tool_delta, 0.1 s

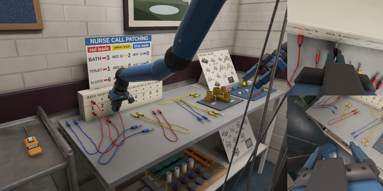R 444 227 789, -68 73 4, 5 0 100, 94. L -152 439 988, -25 91 32, 79 0 61, 12. Base. Camera 1269, 0 35 94, 100 0 0

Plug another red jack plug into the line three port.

R500500500 L513500505500500500488 B500500500
